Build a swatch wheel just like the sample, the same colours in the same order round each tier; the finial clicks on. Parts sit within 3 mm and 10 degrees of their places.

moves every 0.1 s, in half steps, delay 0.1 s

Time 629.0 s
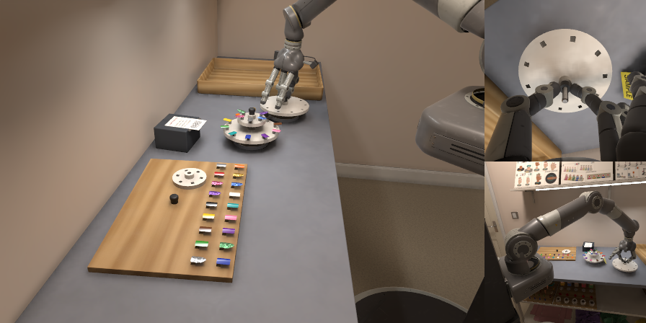C530 R543624587494600504444500417015t500479676i530608669m500518678r470608669e589508508

Rt500497500m500503500
Rt500496500m500504500
Rt500495500i500505497m500505500r500505497
Rt500497500i500510494m500503500r500510493
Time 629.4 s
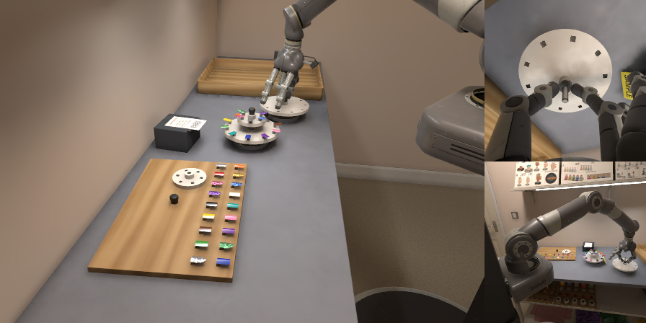C530 R543624587494600504444501417020t500477676i530608669m500521679r470608669e589508508

Ri500511493r500512491
Ri500510492m500500499r500510492
Ri500506495r500507494
R500484500i500505496r500505496
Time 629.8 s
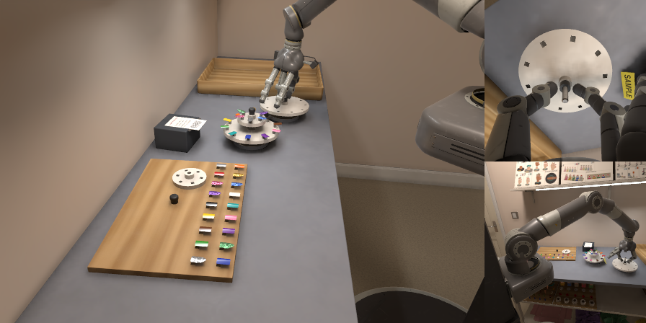C530 R543624587494600504444501417026t500474676i530621661m500523678r470621660e589508508

R500458500
R500438500i500501499
R500434500
R500450500498500500500
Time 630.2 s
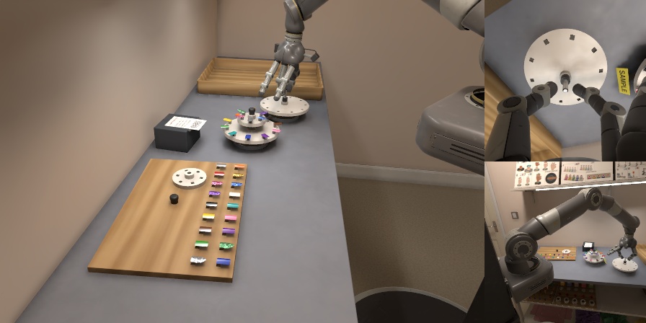C530 R543614587494600505444501417026t500474676i530623658m500523678r470625657e591502505

R500478500i500502498
R500496500i500503497
hold
hold
